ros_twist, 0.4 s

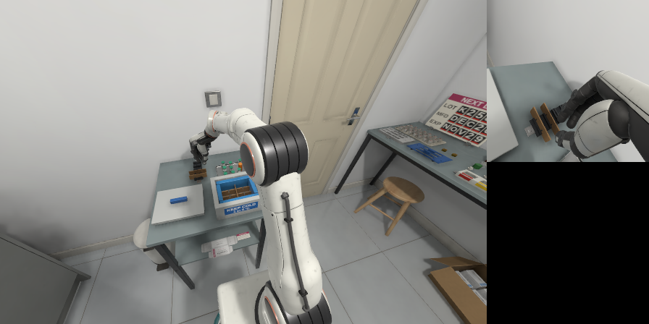R 723 176 151, -1 3 -100, 84 55 1, 14, tips 21 49 177, 33 84 179, 9 84 178, -14 57 94, -31 55 85. Base. Camera 24 135 709, 73 -20 -65, -26 -97 0

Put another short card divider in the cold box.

twist: {linear: {x: 0.069, y: 0.053, z: -0.024}, angular: {x: -0.03, y: 0.02, z: -0.52}}
gripper: {position: 0.014}
thumb: {thumb_x: 0.000, thumb_y: 0.000, thumb_z: 0.000}
index: {index_x: 0.000, index_y: 0.000, index_z: 0.000}
middle: {middle_x: 0.000, middle_y: 0.000, middle_z: 0.000}
ring: {ring_x: 0.000, ring_y: 0.000, ring_z: 0.000}
little: {little_x: 0.000, little_y: 0.000, little_z: 0.000}
cmd_vel: {linear: {x: 0.000, y: 0.000}, angular: {z: 0.000}}
